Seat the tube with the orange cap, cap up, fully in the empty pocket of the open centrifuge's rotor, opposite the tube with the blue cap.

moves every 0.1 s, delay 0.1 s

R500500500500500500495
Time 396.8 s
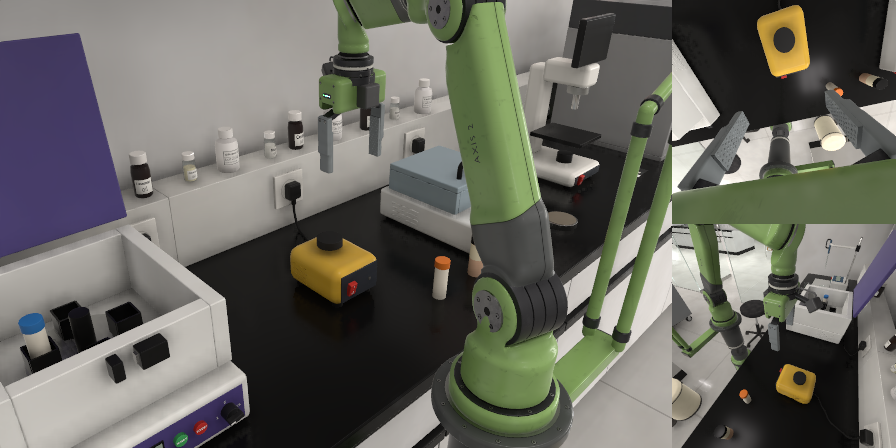C528 R508589477500600500573500568104

R506505501500503500500
R515513502500507500486
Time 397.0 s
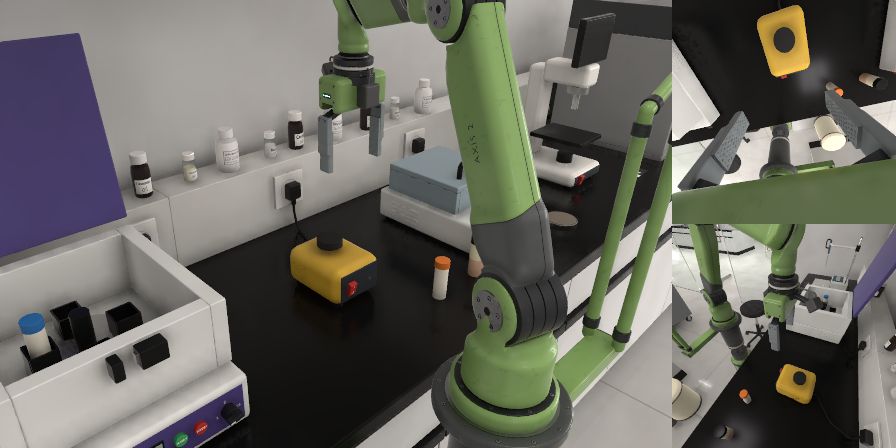C528 R508589477500600500574500568104

R524521505500511500500
R531528507500514500488
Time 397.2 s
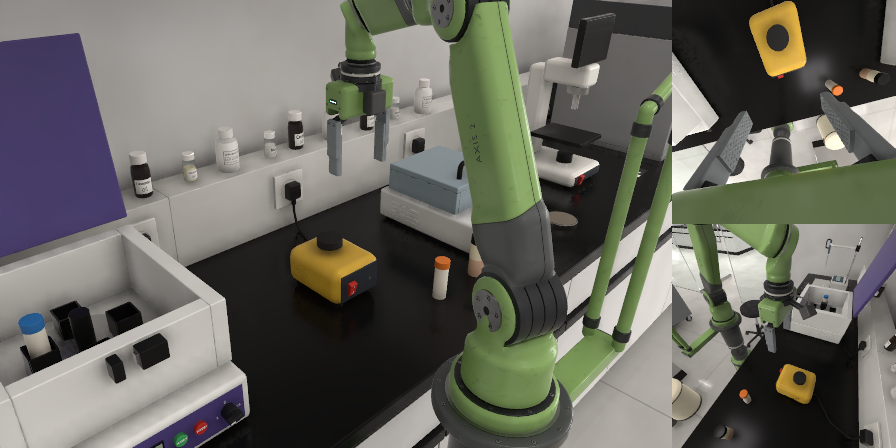C528 R512593478500600500578500563090

R535532508500515500500
R536534509500516500488
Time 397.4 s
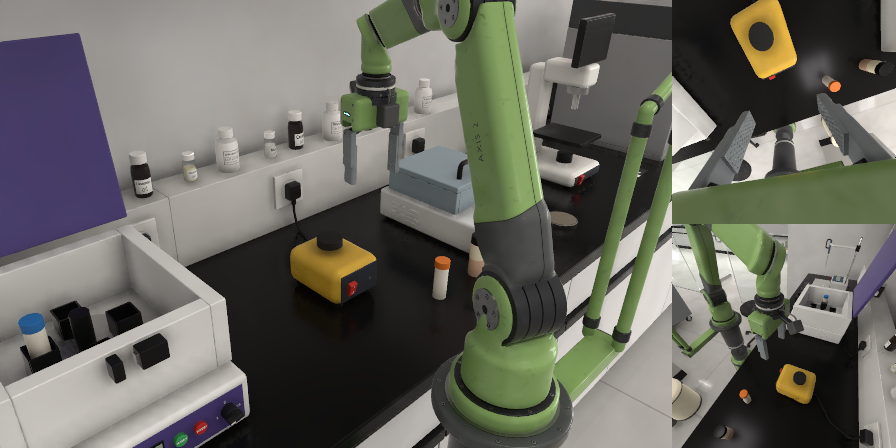C528 R519599480500600500584500554080

R534534508500516500500
R533535507500516500489
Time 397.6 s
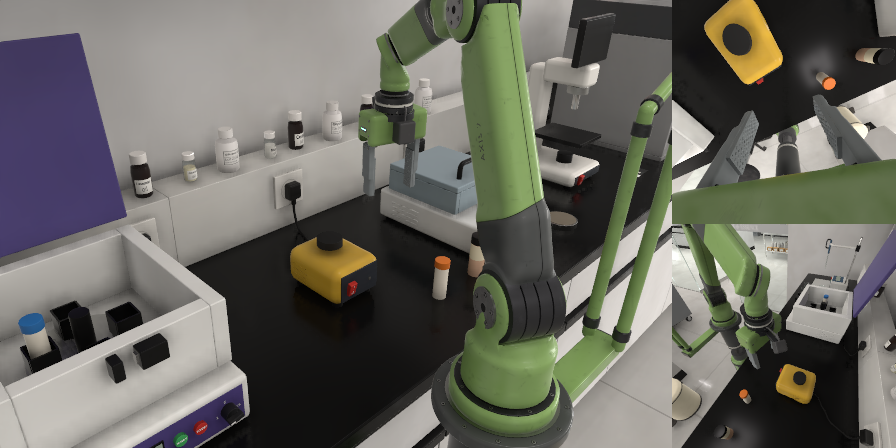C528 R526607482499600500590501544071

R532536506500516499500
R532537506500516499494
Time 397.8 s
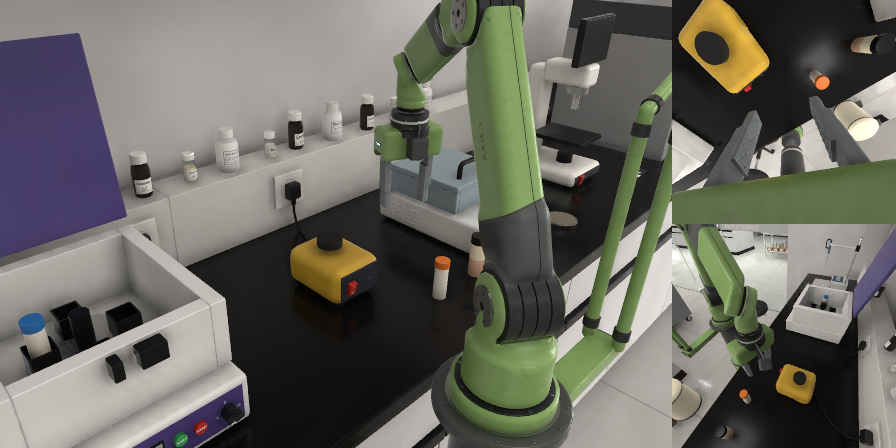C528 R533614483499600500595501533062

R531538504500515500500
R530539503501514500500
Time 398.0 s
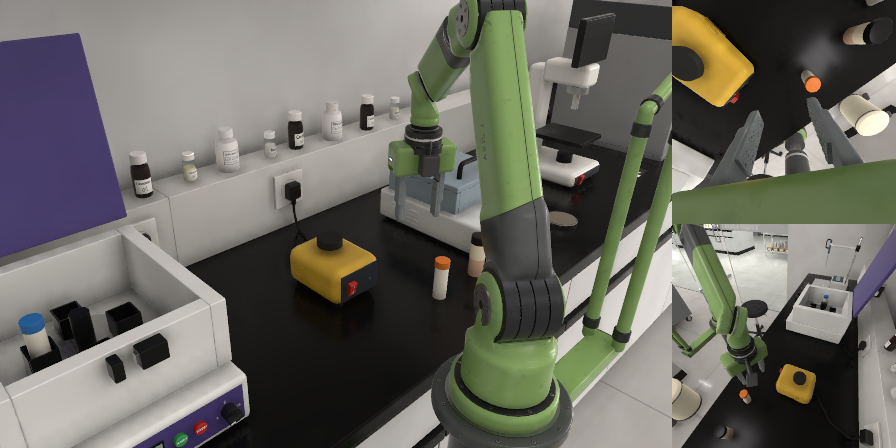C528 R540622484500600500598500521058

R526537502501513499500
R522532501500511499500
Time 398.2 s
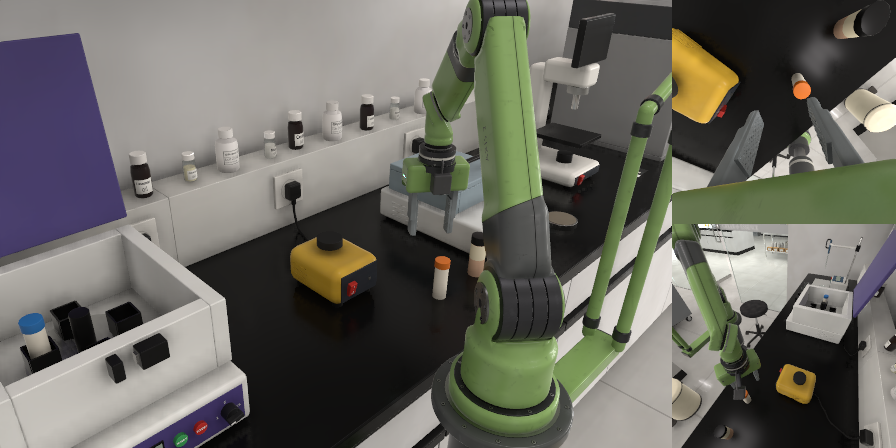C528 R546631485500600500599500511058

R517525500500508500500
R511518500500506500500
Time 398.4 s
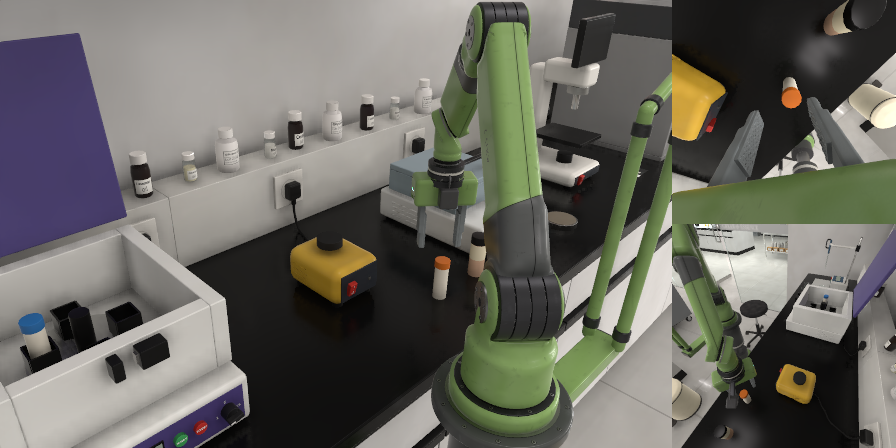C528 R551637485500600500600500503058

R506510500
R503503500500501500500
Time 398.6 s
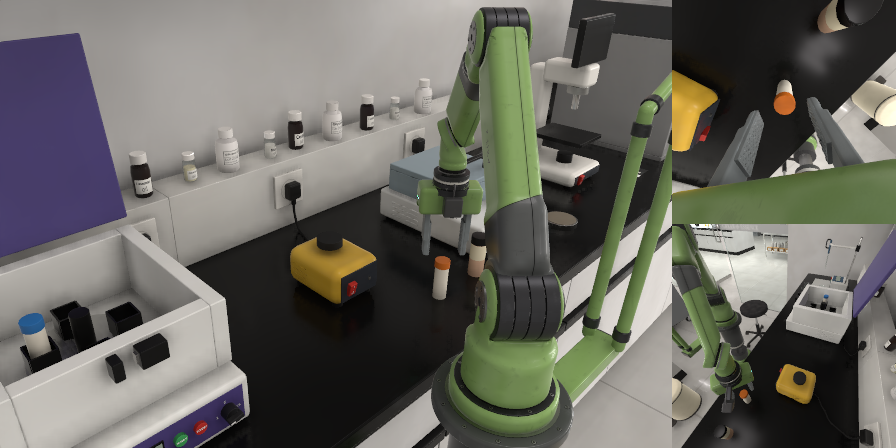C528 R553641485500600500600500500058

hold
hold
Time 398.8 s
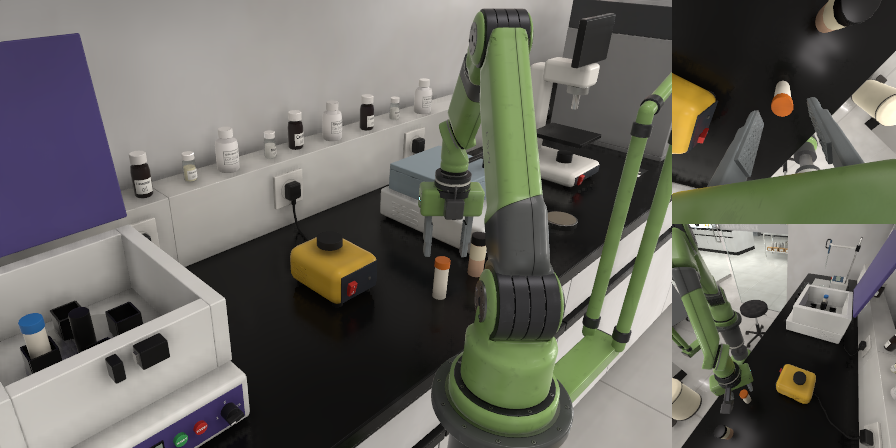C528 R553641485500600500600500499058

R499501500
R499509500
R498517500
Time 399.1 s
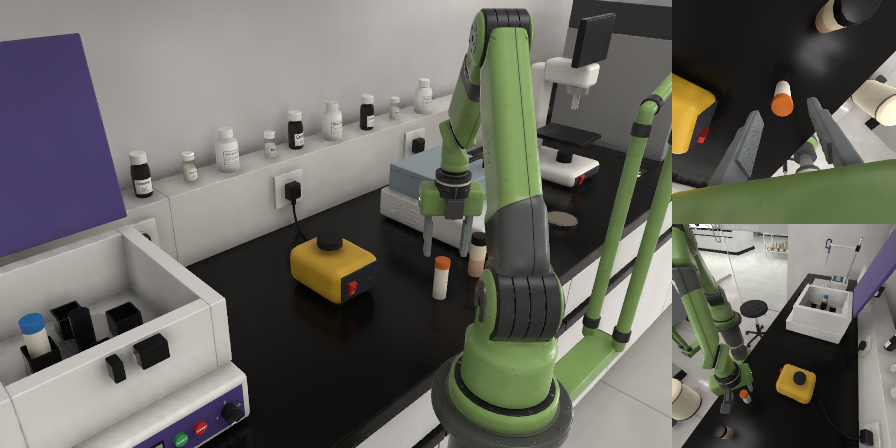C528 R553641485500600500600500499058

R499519500
R499518500
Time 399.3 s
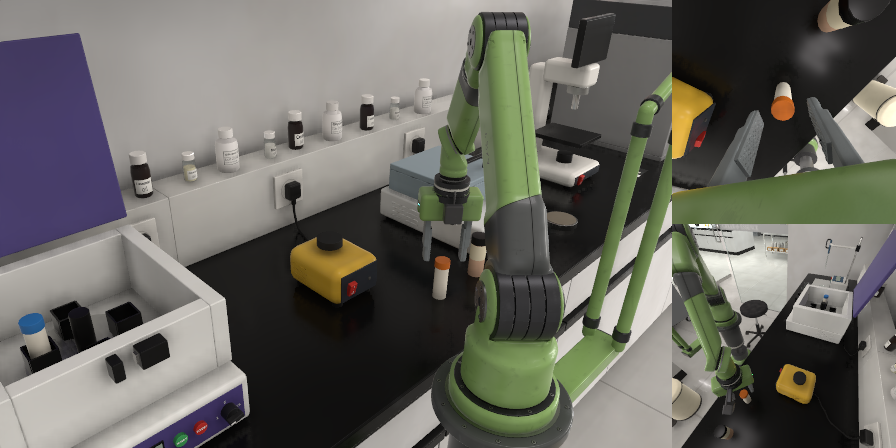C528 R553645485500600500600500499058

R500515500
R500511499
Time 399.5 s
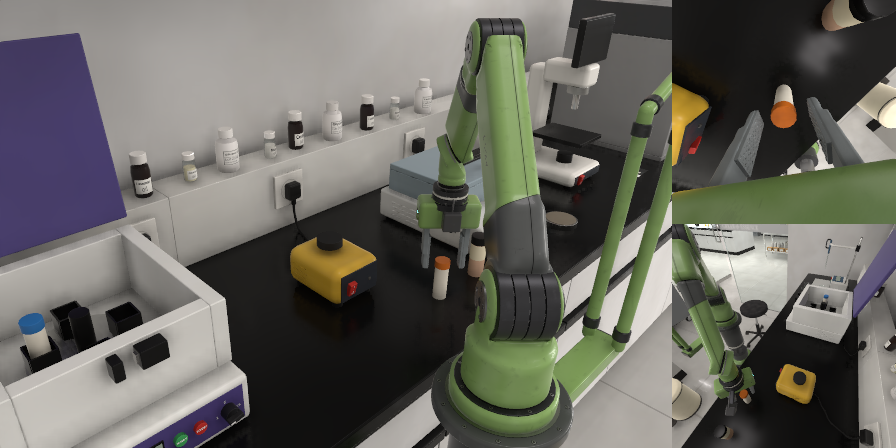C528 R553648485500600500600500499058

R500506500
R500502500
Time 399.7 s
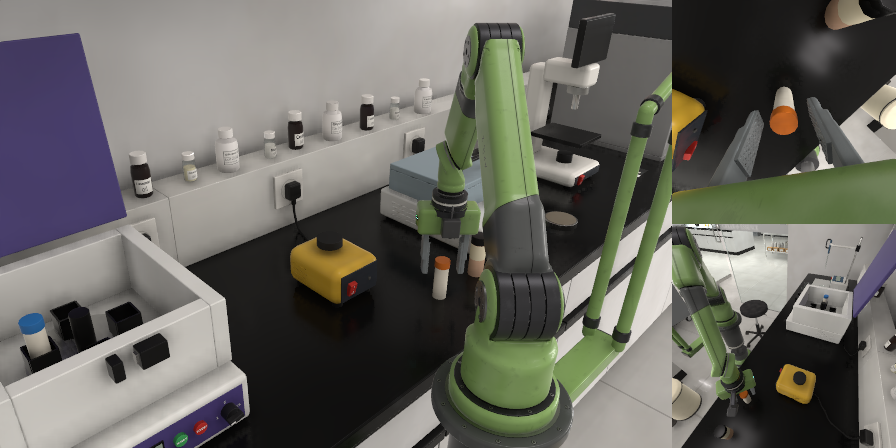C528 R553651485500600500600500499058

hold
hold
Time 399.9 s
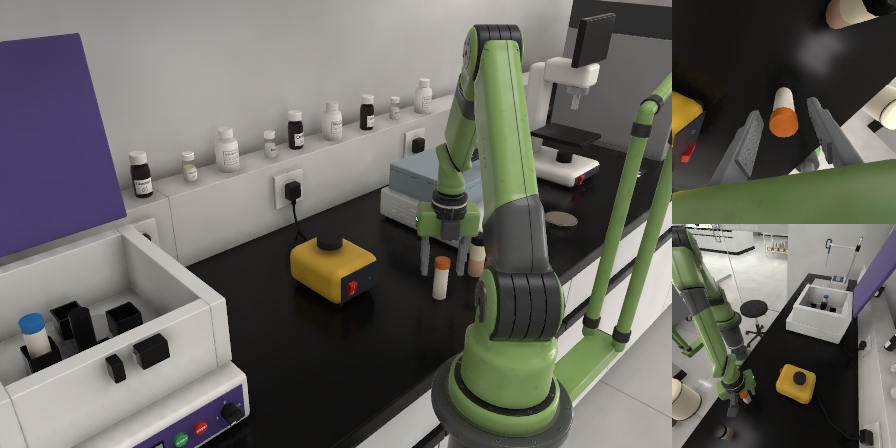C528 R553652485500600500600500499058

R500500500500500500466
hold
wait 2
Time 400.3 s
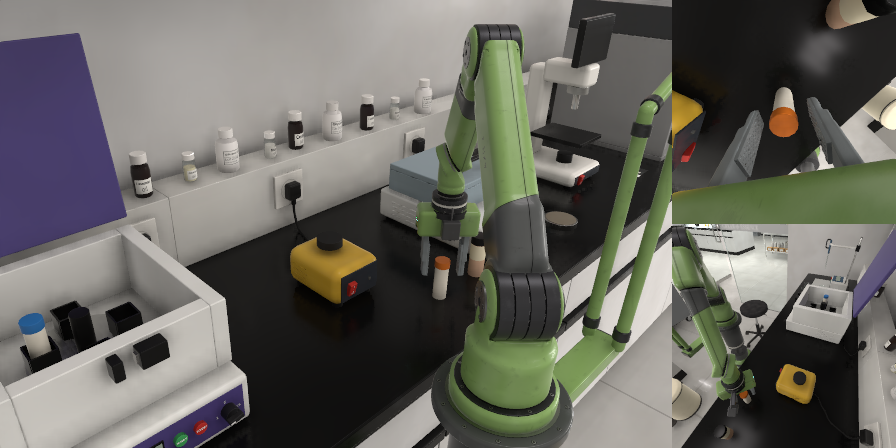C528 R553652485500600500600500499058

hold
hold
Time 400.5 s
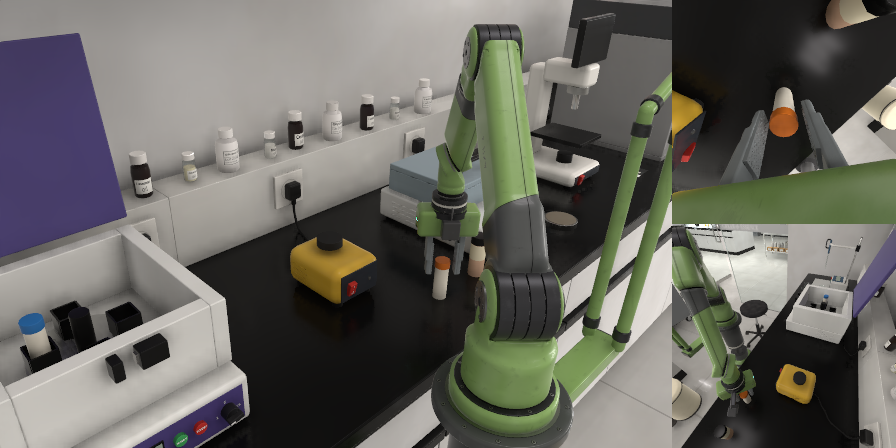C528 R553652485500600500600500499036

hold
hold
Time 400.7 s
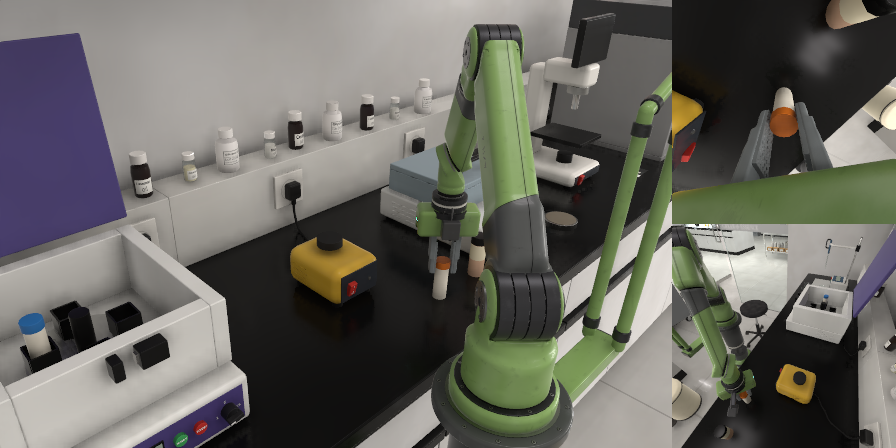C528 R553652485500600500600500499029

R500495500500500500494
R500487500
R498476500500499500500
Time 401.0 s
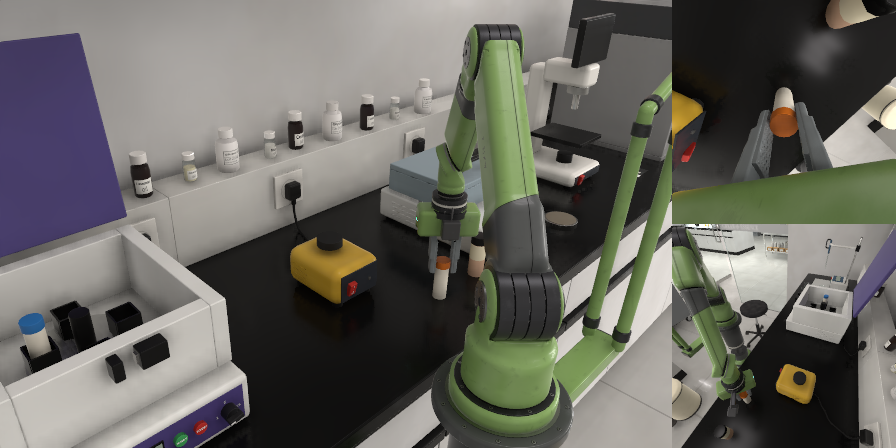C528 R553651485500600500600500499029

R496465500
R492455500500498500500
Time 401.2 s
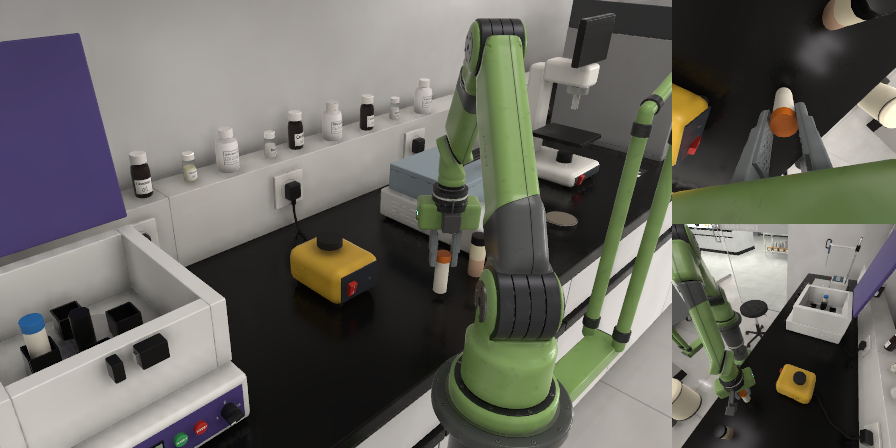C528 R552646485500600500600500500029

R487450500500496500500
R481450499500494500500
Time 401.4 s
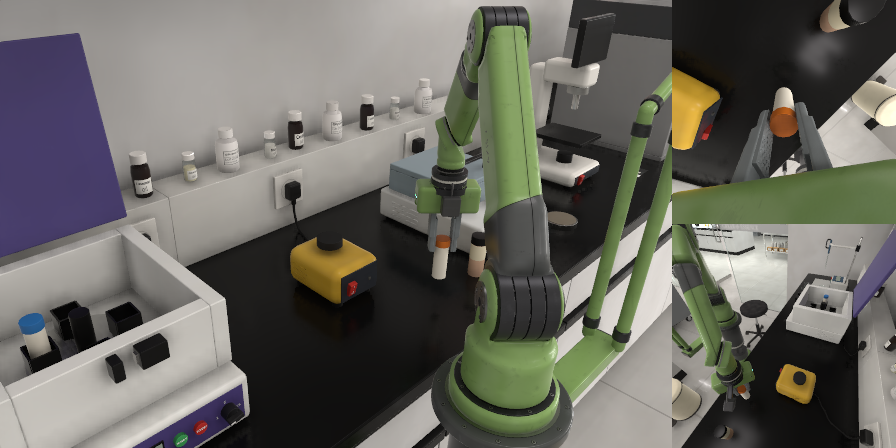C528 R551637485500600500600500501029

R473452498500493500500
R466457497500491500500
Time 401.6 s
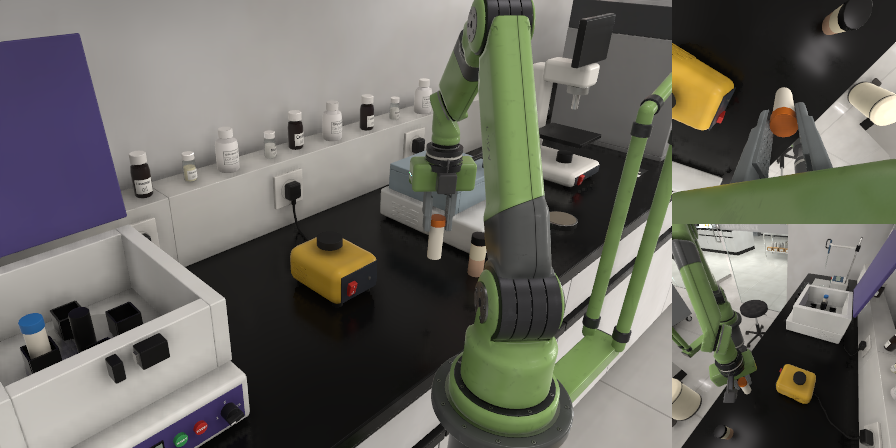C528 R547626485500600500600500506029

R460463495499489500500
R455469492499487500500
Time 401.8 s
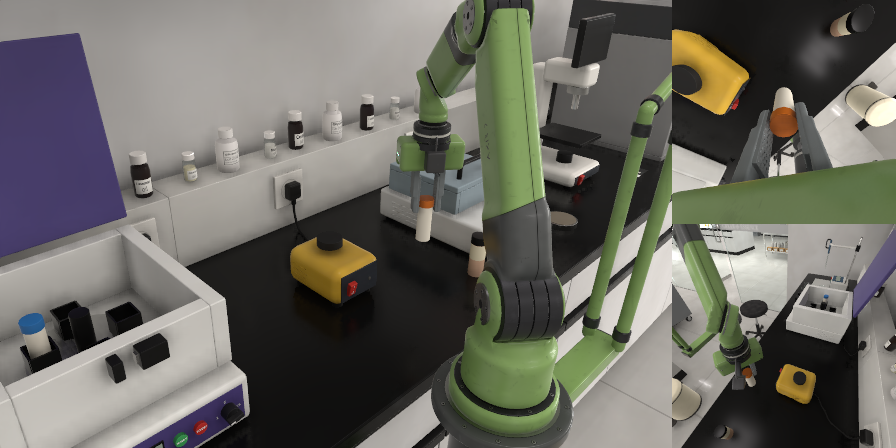C528 R540616484500600501599500512029

R452474489500486500500
R450479486500485501500
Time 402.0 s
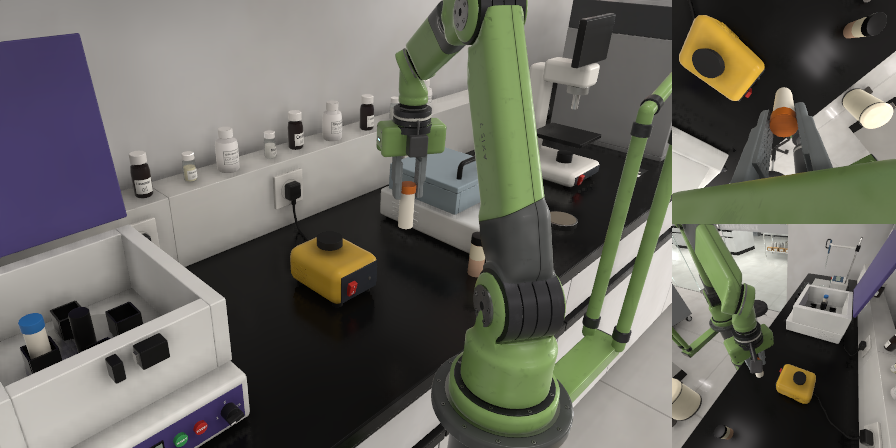C528 R531609482500600500598500521029

R450483483500485501500
R450485480500485501500
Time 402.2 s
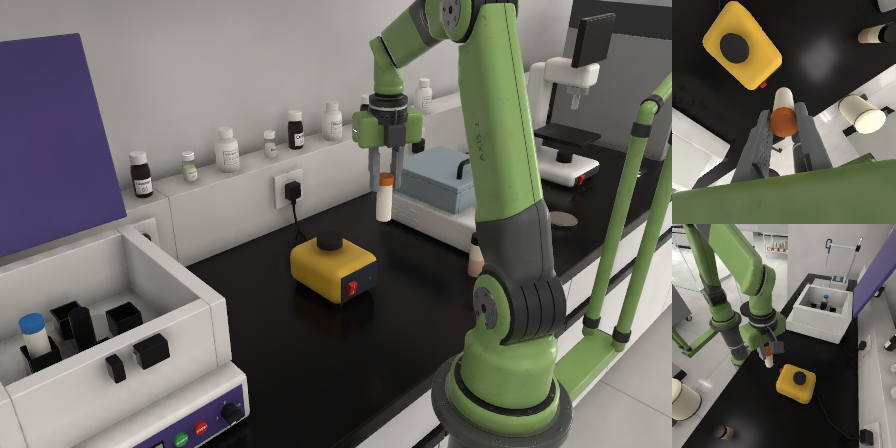C528 R520605479500600500595500532029

R450488477500485500500
R451490474500485500500
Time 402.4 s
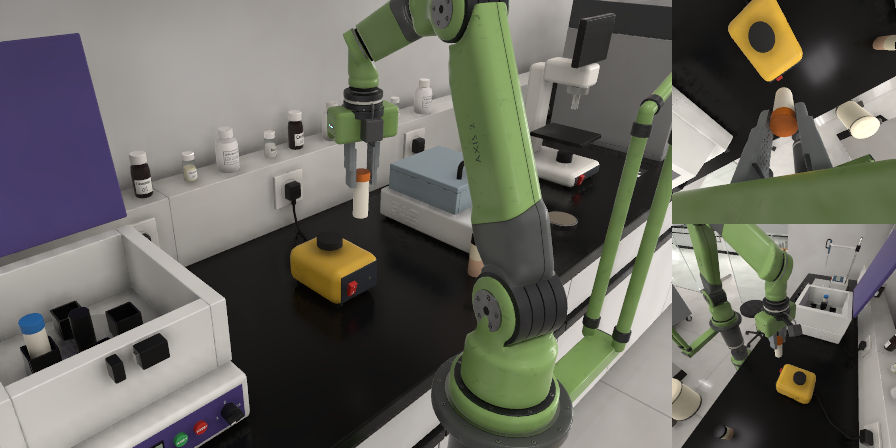C528 R509601475500600500591500542029

R453491471499485501500
R455492468499484501500
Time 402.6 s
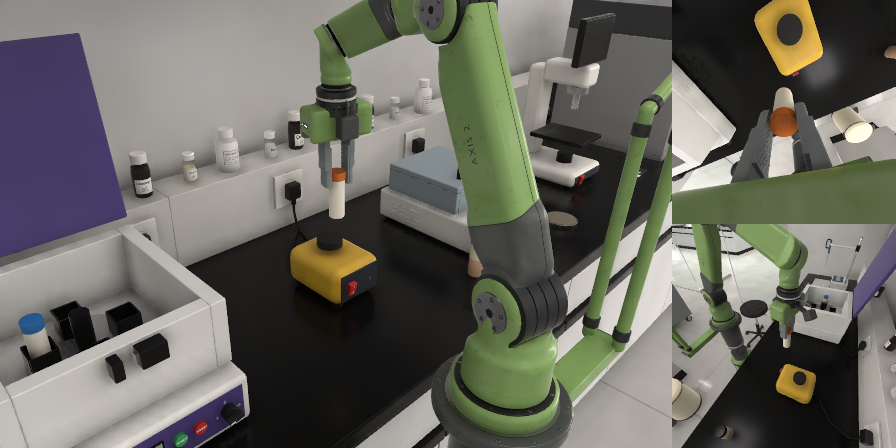C528 R499599470501600500585499552029

R456494465500484500500
R457495464500484500500
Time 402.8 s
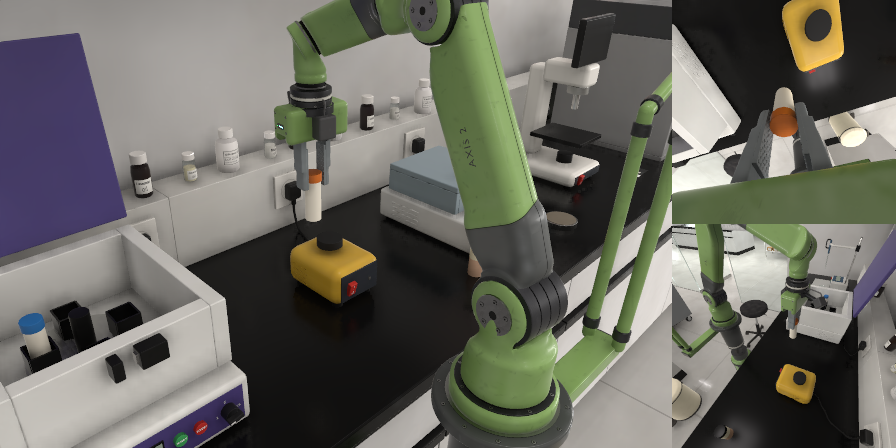C528 R489597463500600500579500562029

R459496464500485501500
R456497466499485501500
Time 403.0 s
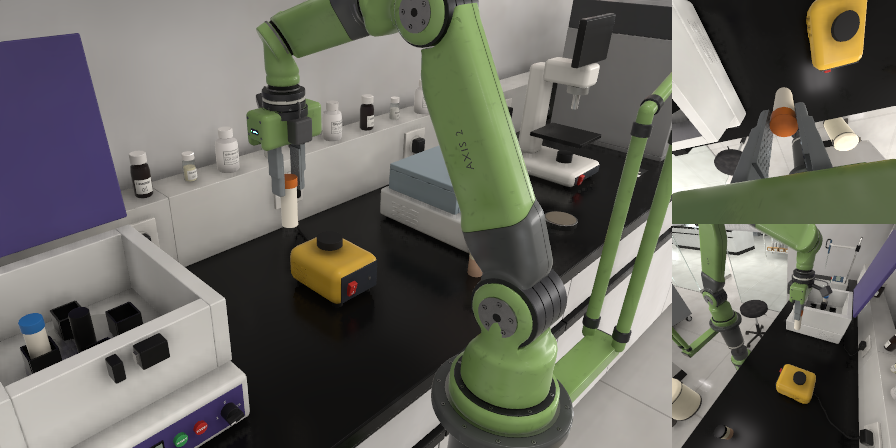C528 R480596455501600500571499571029

R453497471499486501500
R451498475499487500500
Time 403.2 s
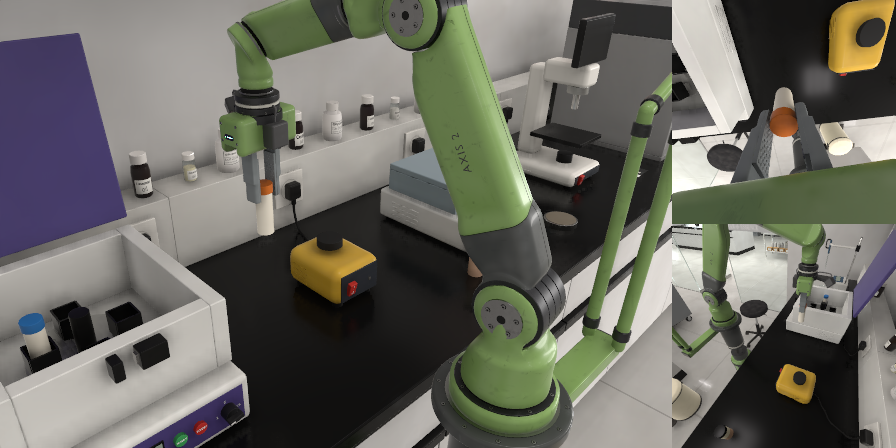C528 R471596448500600500562499578029

R449499477500488500500
R449500477500489501500
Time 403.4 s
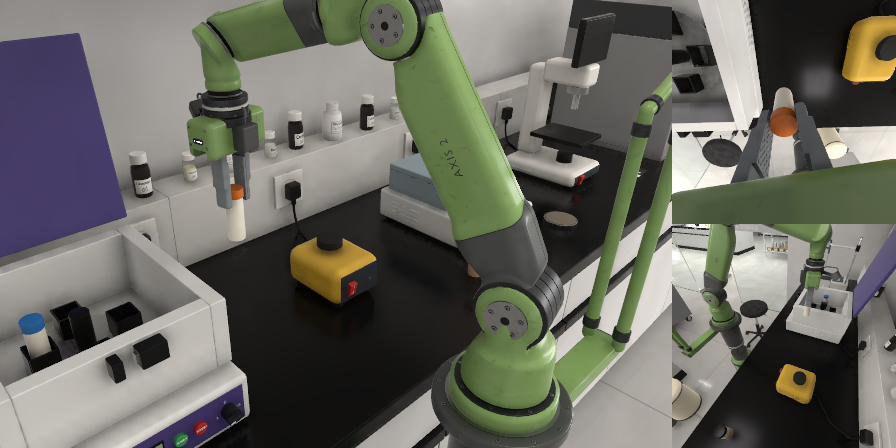C528 R460595442500600500554500584029

R449500477500489501500
R450501477500490501500
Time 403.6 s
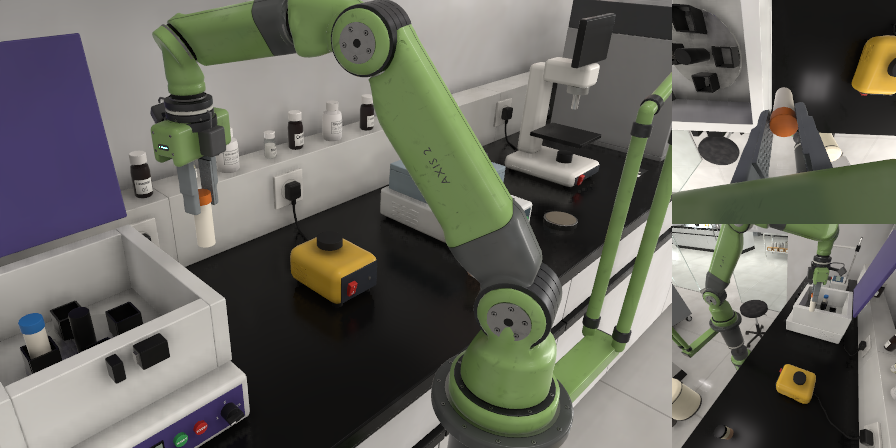C528 R449595437500600500547500588029

R449502477500490500500
R454508480500492500500
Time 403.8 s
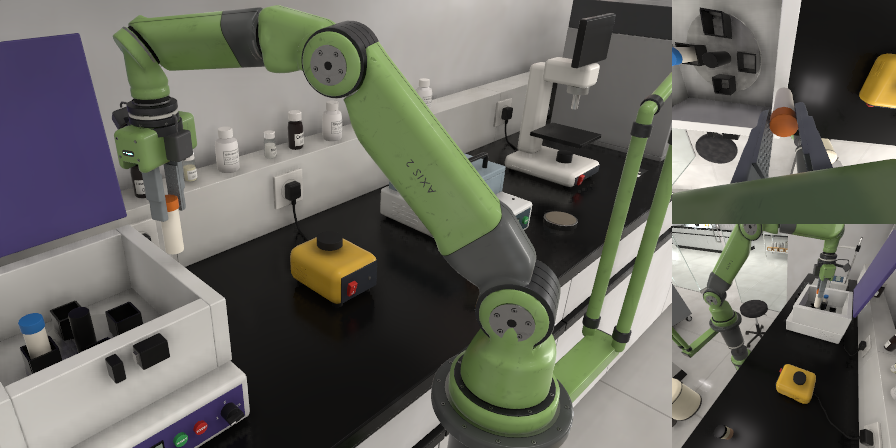C528 R438595432500600500540500592029

R463518484500494501500
R475524489500496501500
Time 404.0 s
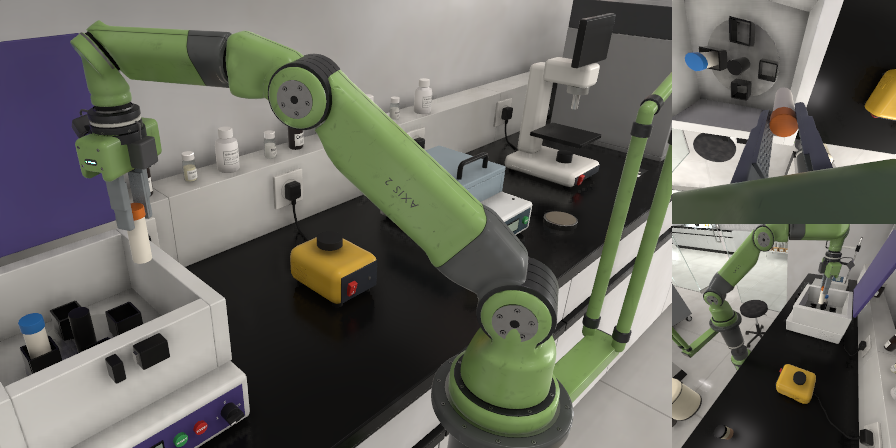C528 R428597427501600500534499594029

R486525495
R493521498
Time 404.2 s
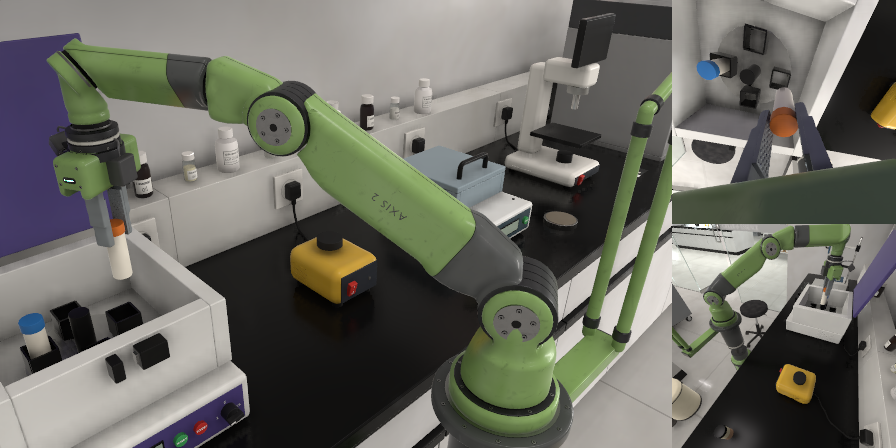C528 R423602425501600500531500595029

R497515500
R500509500
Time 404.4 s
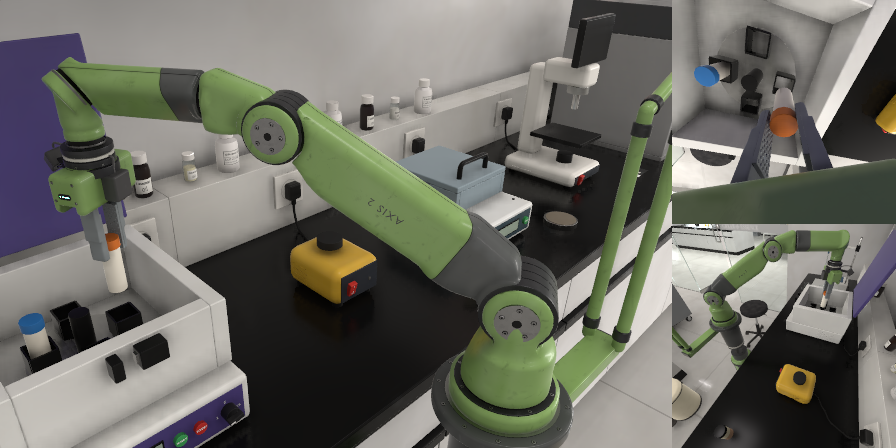C528 R421607424500600500531500595029

hold
hold
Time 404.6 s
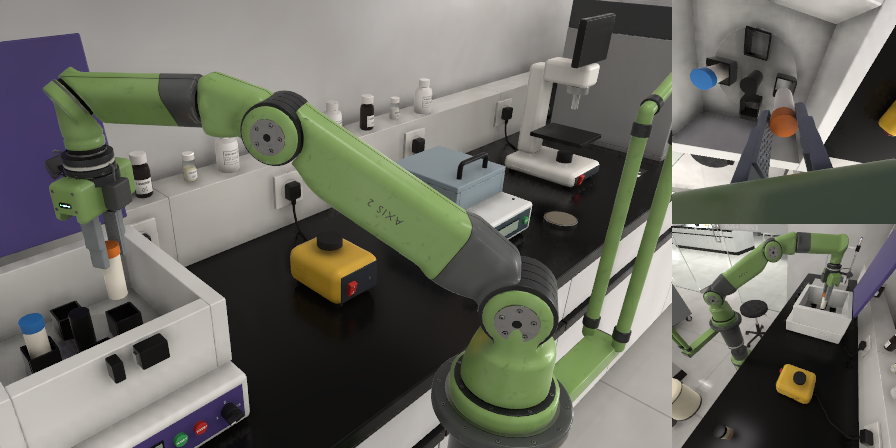C528 R421609424500600500531500595029

hold
hold
R500506500
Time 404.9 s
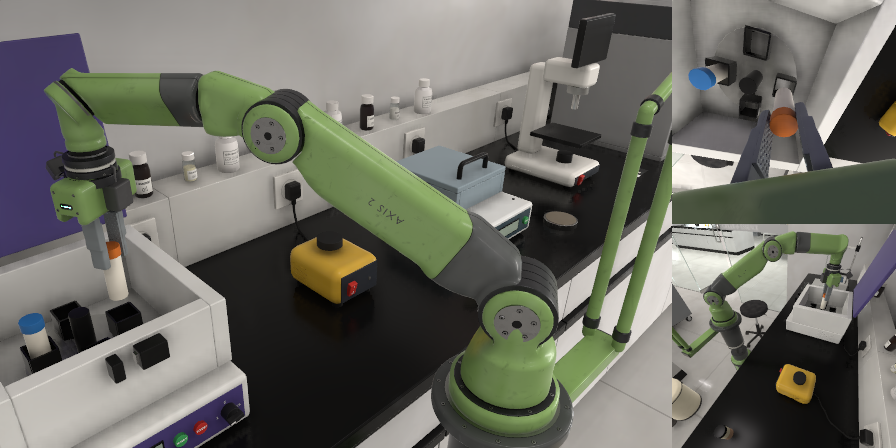C528 R421609424500600500531500595029

R500512500
R501515500500499500500
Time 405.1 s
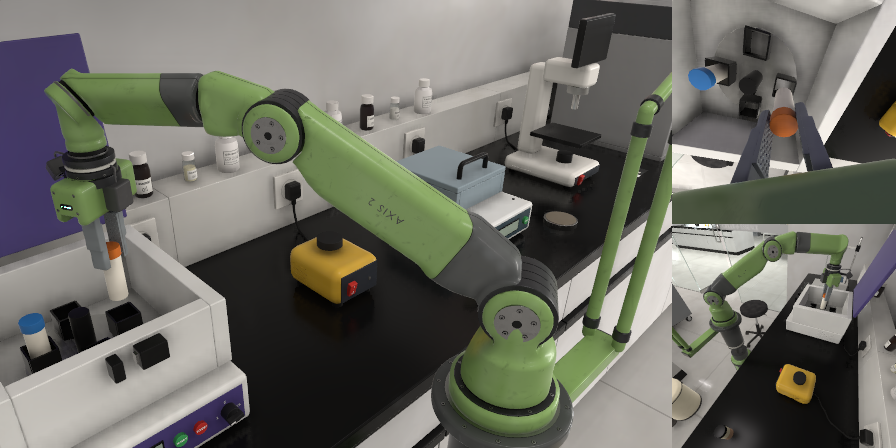C528 R421610424500600500531500595029

R501514500
R500513500
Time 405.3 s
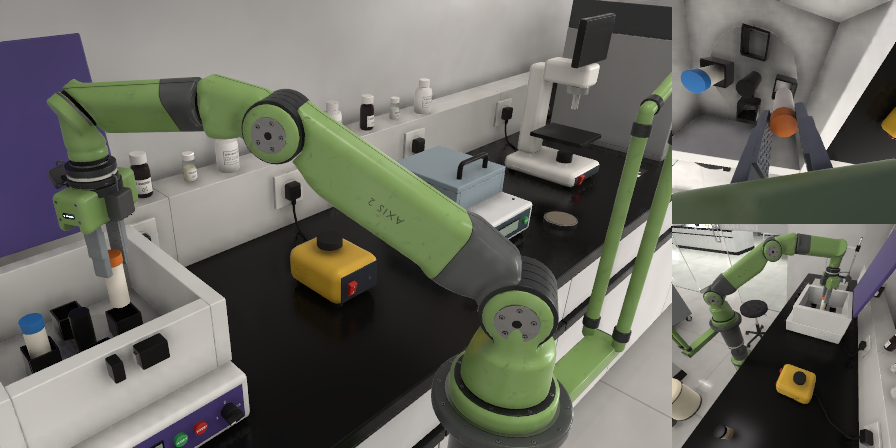C528 R421613424500600500530500595029

R500513500
R500515500
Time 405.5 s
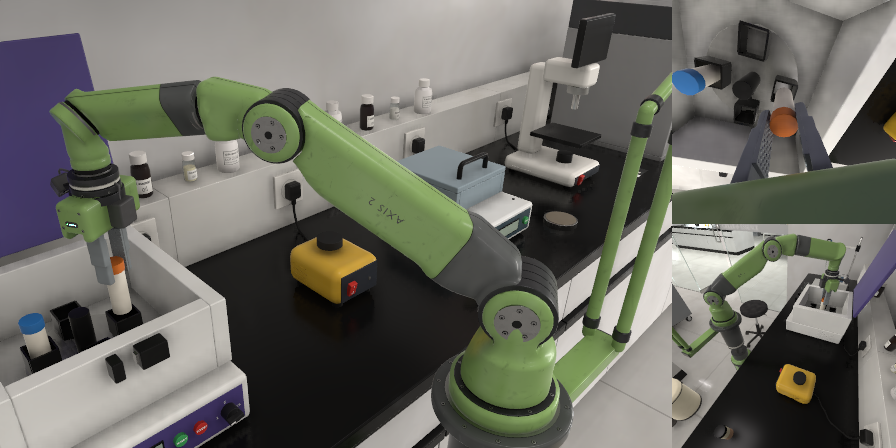C528 R421616424500600500530500595029

R500516500
R500516500
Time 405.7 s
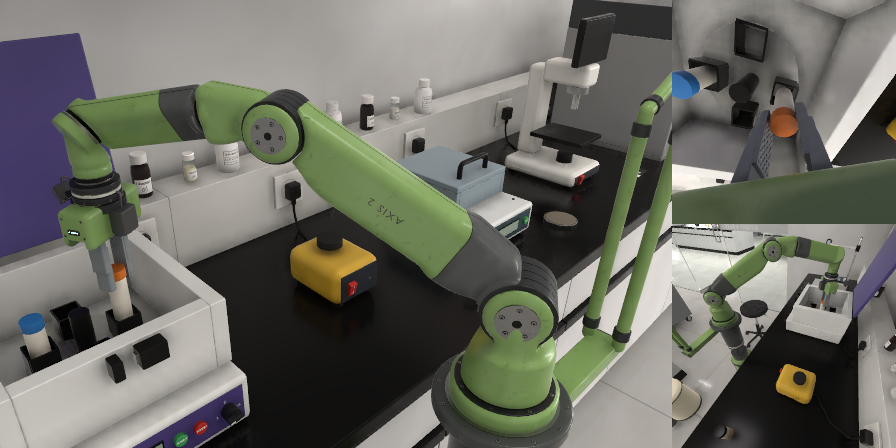C528 R421619424500600500530500595029

R500513500
R500510500
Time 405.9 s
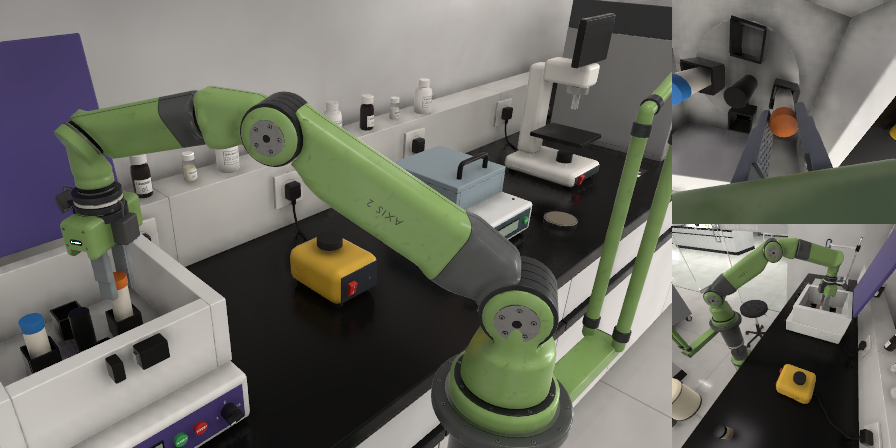C528 R421622424500600500530500595029

R500506501
R500503500
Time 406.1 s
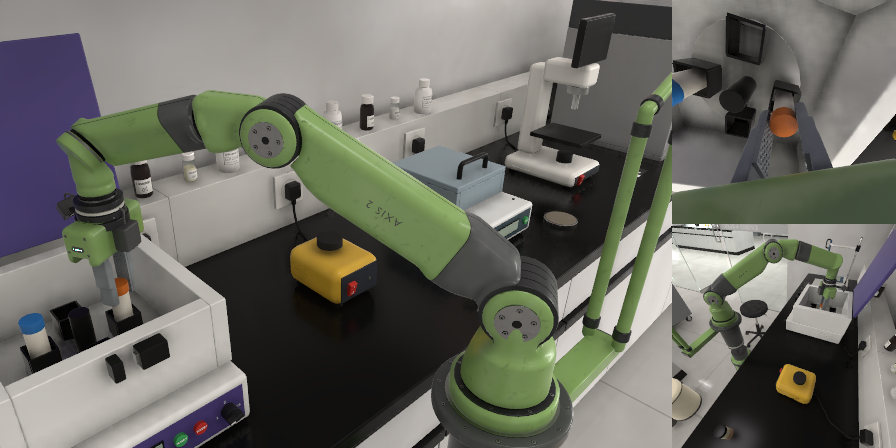C528 R421625424500600500530500595029

R500501500
hold
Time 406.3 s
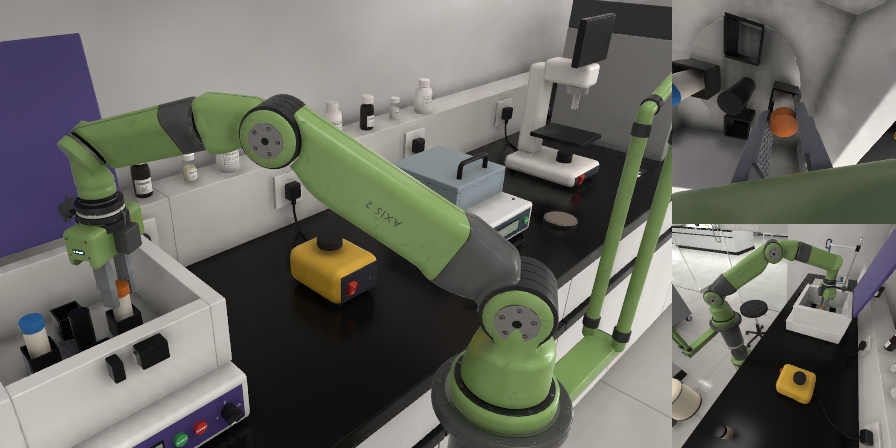C528 R421625424500600500530500595029

hold
R500501500500500500516
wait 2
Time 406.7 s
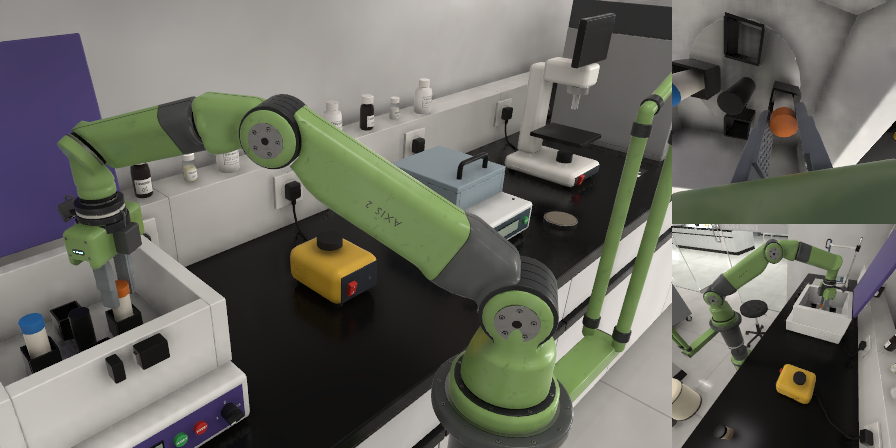C528 R421625424500600500530500595029

hold
hold
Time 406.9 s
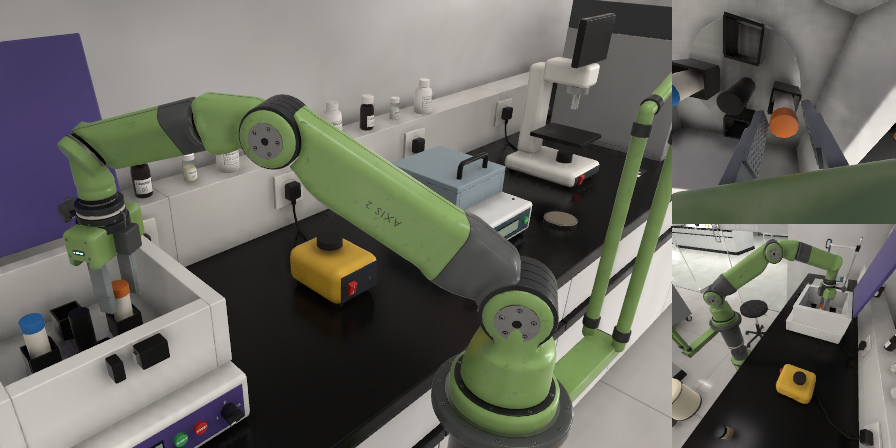C528 R421626424500600500530500595045

hold
R500494500
R501485500
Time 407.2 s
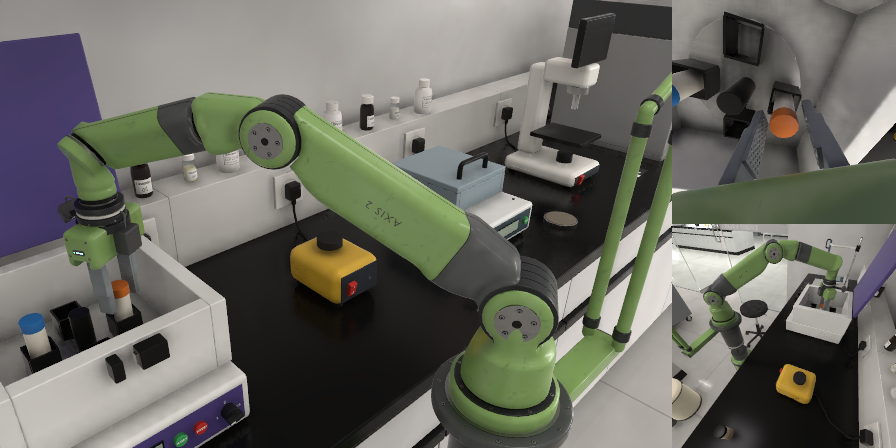C528 R421626424500600500530500595045

R503472499
R506460498
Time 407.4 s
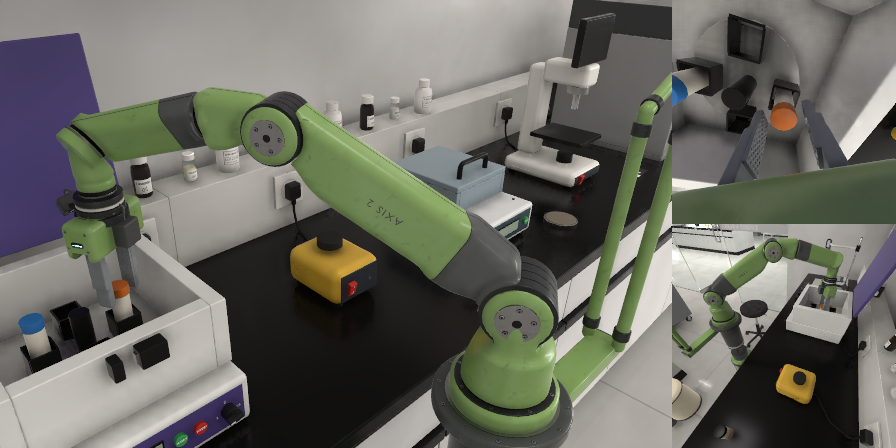C528 R422621424500600500530500595045

R511455496
R516456495
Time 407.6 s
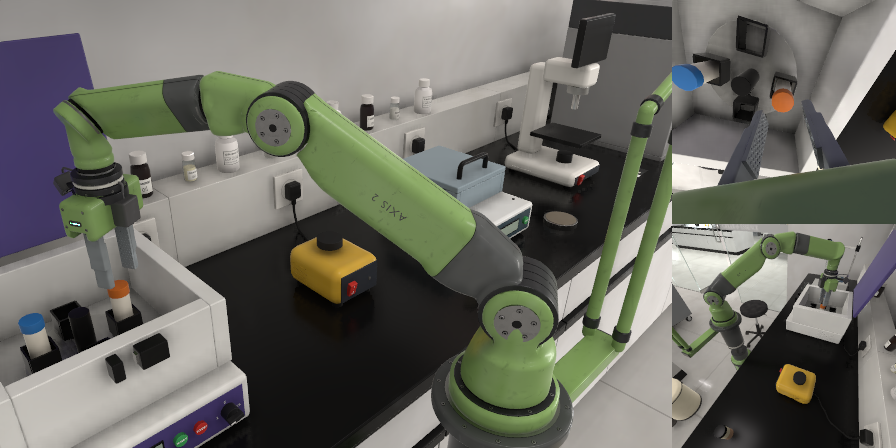C528 R423612424500600500530500595045

R518464494
R516475495
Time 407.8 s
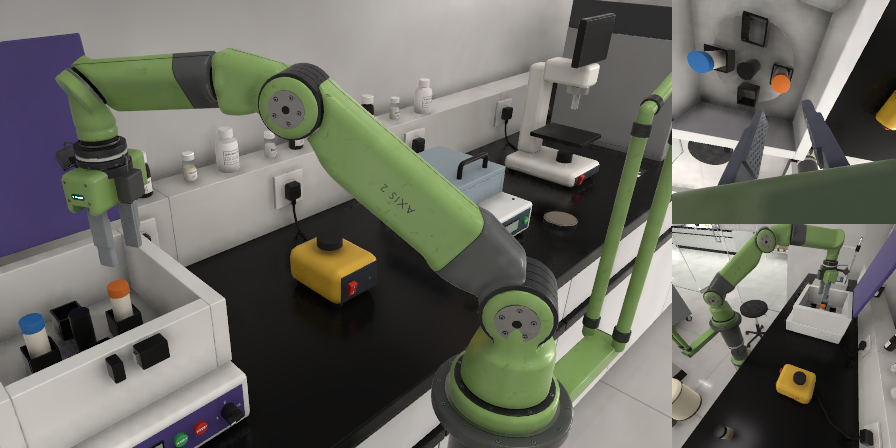C528 R427603422500600500530500595045

R512485496
hold
